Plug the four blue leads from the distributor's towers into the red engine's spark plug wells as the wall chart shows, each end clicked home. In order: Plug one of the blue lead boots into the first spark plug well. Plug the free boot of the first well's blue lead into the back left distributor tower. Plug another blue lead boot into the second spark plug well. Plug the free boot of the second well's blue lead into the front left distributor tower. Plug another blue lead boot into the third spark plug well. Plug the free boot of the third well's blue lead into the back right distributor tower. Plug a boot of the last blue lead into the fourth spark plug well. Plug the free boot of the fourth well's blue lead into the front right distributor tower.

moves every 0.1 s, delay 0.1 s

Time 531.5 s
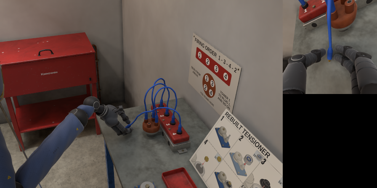C533 R486741551560572534508537407020t500479677i515522678m485522678e390710413

Rt500505500i500496500m500496500
Rt500505500i500496500m500496500
Rt500505500i500496500m500496500
Rt500500499i500496500m500501500
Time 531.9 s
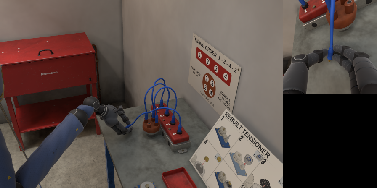C533 R486741551560572534508537407011t500484677i515518678m485518678e390710413

R499496501t500502499i500499500m500498500
R499489501t500508497i500495498m500494498
R499483501t500514494i500492496m500490496
R498481501t500515494i500490496m500489496e488506510
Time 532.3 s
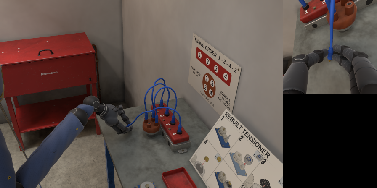C533 R486738551560572534508537407009t500486676i515517678m485518678e391710414

R498485501m500489496e482508513
R498492501e488506508
Re496502502
hold
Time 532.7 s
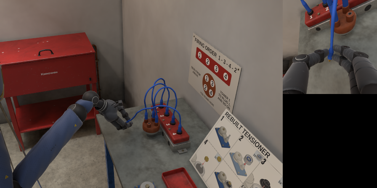C533 R486734551560572534508537407008t500487676i515517678m485517678e386713417

hold
hold
R498489500
R499479500499499499500
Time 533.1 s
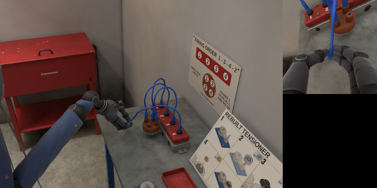C533 R486734551560572534508537407008t500487676i515517678m485517678e387712417

R503476497497497496500
R508477493495493492500
R513479489494489487500e521482470
R516481486493485484500e522476460
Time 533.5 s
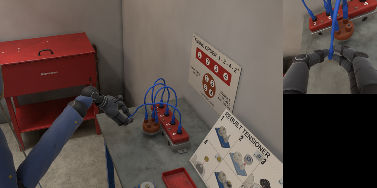C533 R489724548564569535518531407008t500487676i515517678m485517678e395707409

R517483484494484482500e519472454
R517483483495482481500e516469451
R517483483497481480500e515464448
R518483484499481480500e515460448
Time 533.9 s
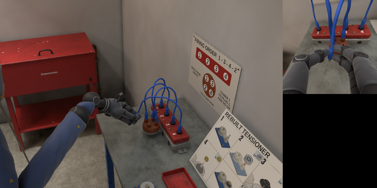C533 R498716541571554545546513412007t500487676i515517678m485517678e403694390

R518484484501481481500
R517487486501482483500
R515494492502486487500
R515501500502490491500
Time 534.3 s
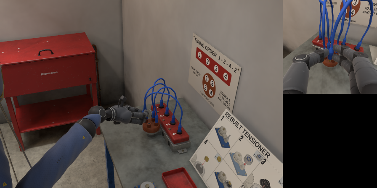C533 R506710535568536563569497427007t500487676i515517678m485517678e408680375

R512506507
R509508509
R504505506
hold
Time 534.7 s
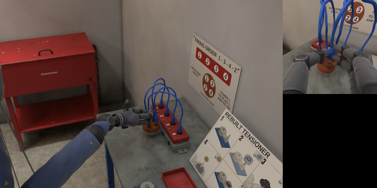C533 R511713538566531568573494432007t500487676i515517678m485517678e410682377

hold
R498499500
R499500500t500516493i500488495m500487495
R499505500500499499500t500517492i500486495m500486495
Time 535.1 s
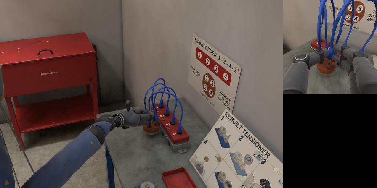C533 R511713538566531568573495432007t500487676i515517678m485517678e410682377

R499510500t500518492
R499512500500500499500
R499510500
R498511500
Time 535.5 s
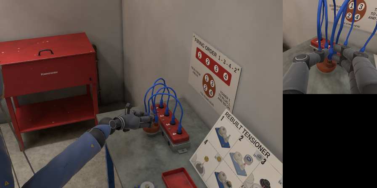C533 R511717538566531569573494432007t500487676i515517678m485517678e409683378

R498512500e500501501
R499514501
R499514501m500485494
hold
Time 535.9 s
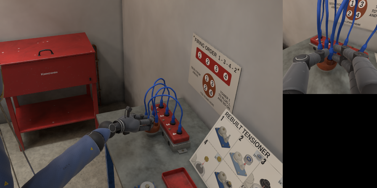C533 R511721538566530569573493432007t500487676i515517678m485517678e408684379

hold
hold
R499503501
R499498501t500517492
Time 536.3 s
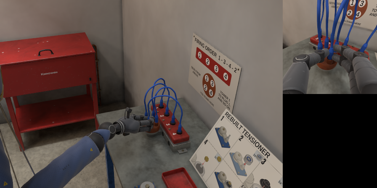C533 R511722537567529569573493432007t500487676i515517678m485517678e408684379

R499497501t500511494i500489496m500489496
Rt500500499i500497499m500497499
Rt500493501i500502500m500502500
Rt500492501i500503500m500503500
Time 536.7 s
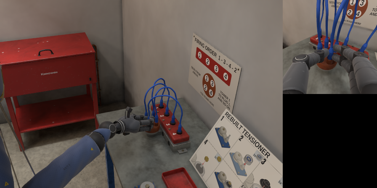C533 R511721537566531568573494432009t500485676i515517678m485517678e408684378

Rt500493501
R497498500t500494500i500504500m500504500
R492495494t500496500i500504500m500505500
R486491487m500504500
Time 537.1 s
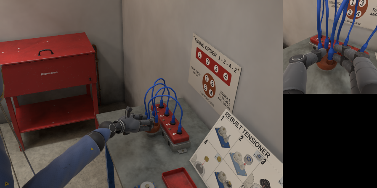C533 R511721537566531568573494432020t500478677i515520678m485520678e408684378

R480484480m500502500
R475478475t500496500i500504500m500504500e492473468
R473470473t500488500i500512500m500512500e494466464
R472465474t500488500i500512500m500511500e495462463
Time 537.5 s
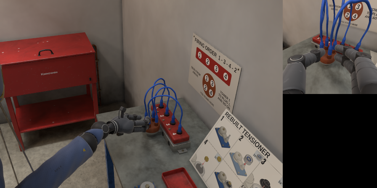C533 R502714528566531568573494432029t500474677i515525678m485525678e404673365

R474463475
R478466478
R483474484
R489483491
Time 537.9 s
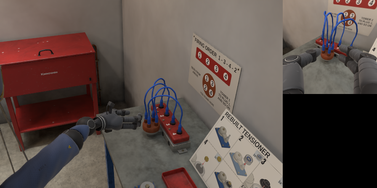C533 R491699517566531568573494432049t500463677i515535678m485535678e402658352

R494491497
R497497499
hold
hold
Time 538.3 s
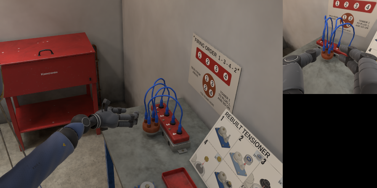C533 R490696515566531568573494432050t500463677i515535678m485535678e402656351

hold
hold
hold
hold
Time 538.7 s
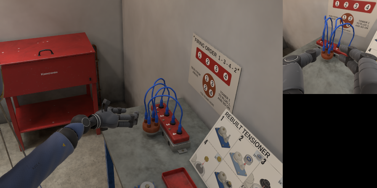C533 R489696515566531568573494432050t500463677i515535678m485535678e402656351

hold
R499498501
hold
hold
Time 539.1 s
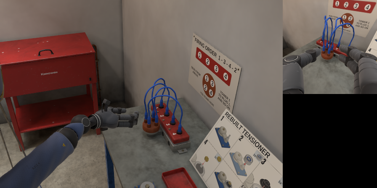C533 R489696515566531568573494432050t500463677i515535678m485535678e402656351

done
